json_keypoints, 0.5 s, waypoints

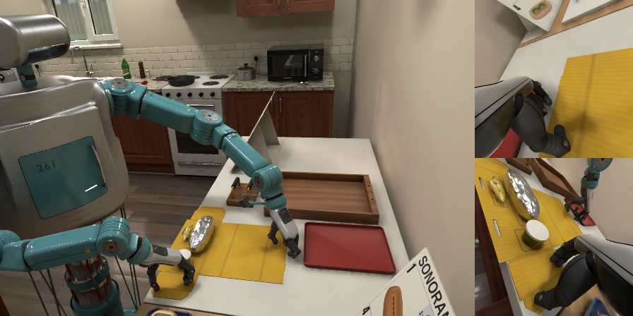R 462 79 16, 1 1 -100, 47 88 1, 62, tips 15 7 124, 22 83 126, 4 83 125. L 598 379 2, -15 2 -99, -98 14 15, 28, tips 16 -17 107, 16 -76 107, 6 -43 74. Base. Camera 1086 -250 670, -66 63 -41, 71 70 -7
{"right": {"points": [461.3, 77.6, 135.9, 443.1, 42.6, 15.5, 481.0, 114.8, 16.4], "thumb": [14.5, 6.6, 123.9], "index": [21.6, 83.4, 125.5], "middle": [4.1, 82.9, 125.0]}, "left": {"points": [615.7, 376.7, 120.4, 574.4, 382.3, 5.4, 621.0, 375.7, -1.8], "thumb": [15.7, -17.2, 106.6], "index": [16.1, -76.4, 107.5], "middle": [5.9, -43.4, 74.0]}, "base": [0.0, 0.0, 0.000]}

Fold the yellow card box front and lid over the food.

{"right": {"points": [460.5, 75.3, 123.3, 442.3, 40.6, 3.2, 479.2, 110.2, 3.3], "thumb": [15.4, 9.7, 124.0], "index": [20.6, 83.3, 125.5], "middle": [4.1, 83.3, 125.5]}, "left": {"points": [611.0, 369.5, 116.3, 569.6, 375.3, 1.3, 616.8, 368.7, -5.9], "thumb": [15.6, -17.2, 106.5], "index": [16.2, -77.1, 107.1], "middle": [5.9, -43.4, 73.9]}, "base": [-0.1, 0.1, 0.000]}
